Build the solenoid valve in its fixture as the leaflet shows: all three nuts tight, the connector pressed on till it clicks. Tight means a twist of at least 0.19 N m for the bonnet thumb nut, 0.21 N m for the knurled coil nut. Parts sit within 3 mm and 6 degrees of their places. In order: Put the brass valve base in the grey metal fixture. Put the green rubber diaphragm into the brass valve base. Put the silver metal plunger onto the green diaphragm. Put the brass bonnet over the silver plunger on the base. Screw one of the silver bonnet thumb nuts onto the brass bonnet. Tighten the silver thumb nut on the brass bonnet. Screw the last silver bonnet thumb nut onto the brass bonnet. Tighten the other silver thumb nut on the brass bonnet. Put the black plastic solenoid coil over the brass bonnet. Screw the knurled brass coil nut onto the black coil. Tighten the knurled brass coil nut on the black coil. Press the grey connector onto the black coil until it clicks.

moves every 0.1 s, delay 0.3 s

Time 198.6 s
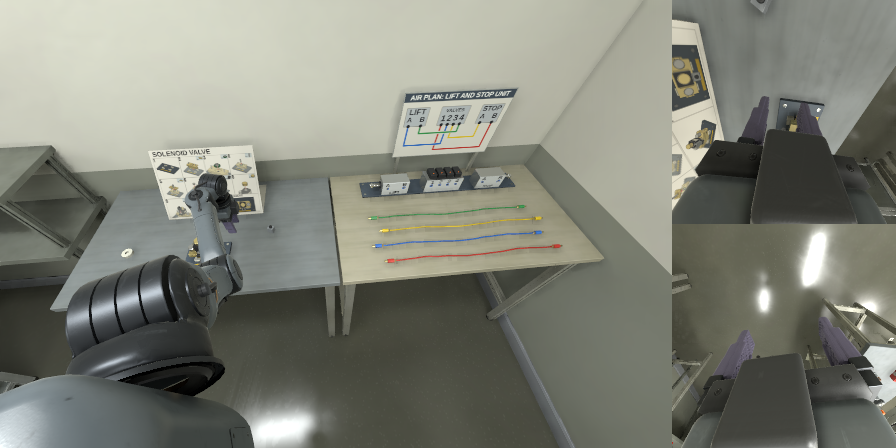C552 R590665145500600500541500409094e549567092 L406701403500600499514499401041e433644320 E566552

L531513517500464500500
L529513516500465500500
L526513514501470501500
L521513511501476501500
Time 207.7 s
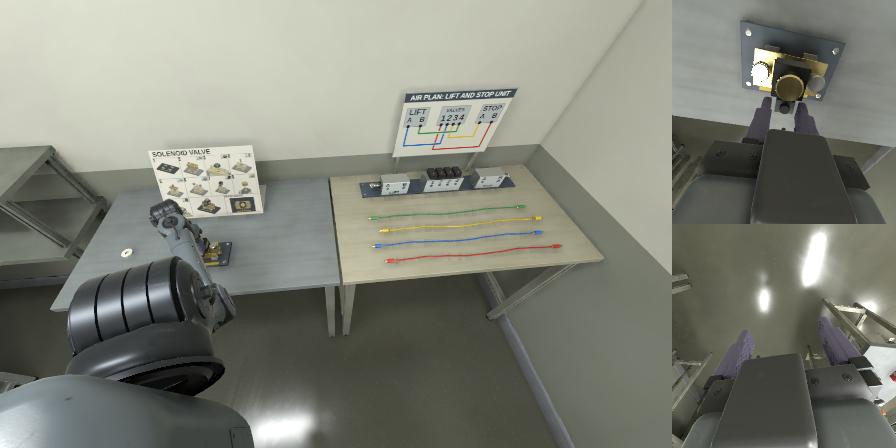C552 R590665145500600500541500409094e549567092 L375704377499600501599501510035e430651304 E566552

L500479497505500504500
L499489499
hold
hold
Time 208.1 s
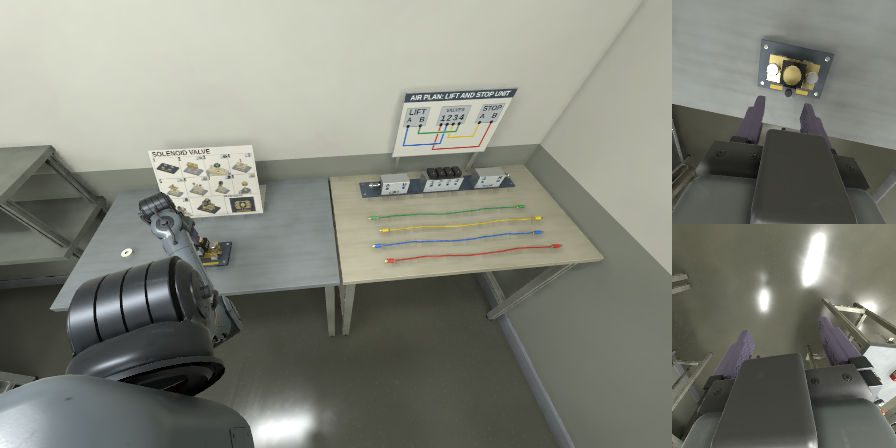C552 R590665145500600500541500409094e549567092 L374687376487598517599511511059e434654297 E566552

hold
hold
hold
hold
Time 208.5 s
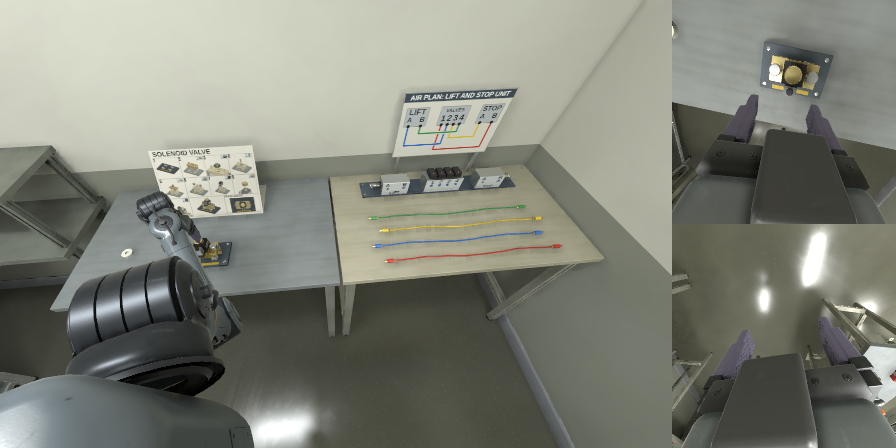C552 R590665145500600500541500409094e549567092 L374685376486598517599512511070e435655296 E566552

hold
hold
hold
hold
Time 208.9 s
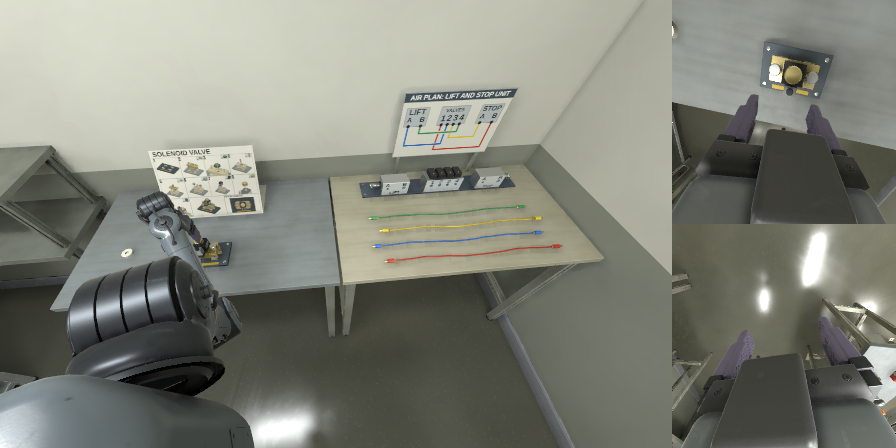C552 R590665145500600500541500409094e549567092 L374685376486598517599512511070e435655296 E566552

hold
hold
hold
hold
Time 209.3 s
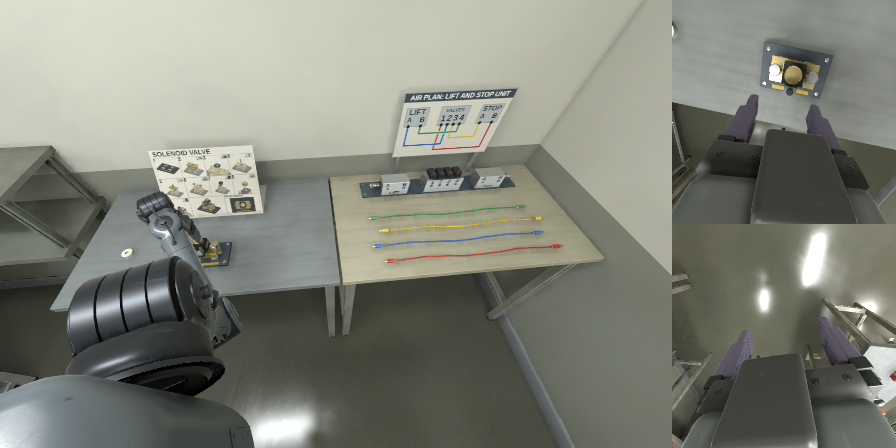C552 R590665145500600500541500409094e549567092 L374685376486598517599512511070e435655296 E566552

done
